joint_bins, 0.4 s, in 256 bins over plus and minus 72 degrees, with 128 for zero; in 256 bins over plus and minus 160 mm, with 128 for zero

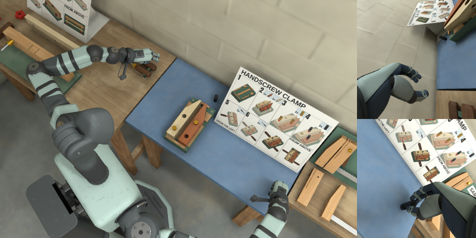R joints 104 64 57 87 32 -6 -86, 560 -364 898, 1 1 -100, 92 39 1, 12, tips 13 26 104, 20 51 105, 5 51 105, -8 35 49. L joints 139 98 41 117 31 9 -113, 503 382 999, 47 10 -88, -78 51 -36, 30, tips 13 -18 104, 20 -60 105, 6 -61 106, -8 -34 55. Torso joints 749. Base. Camera 96 -344 2215, 25 32 -91, 80 -61 0

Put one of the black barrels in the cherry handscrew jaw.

136 129 128 130 136 126 129 0 128 128 128 128 128 128 128 128 128 128 128 128 128 128 128 128 128 128 128 96 128 128 128 128 128 128 128 128 128 128 128 128 128 128 128 128
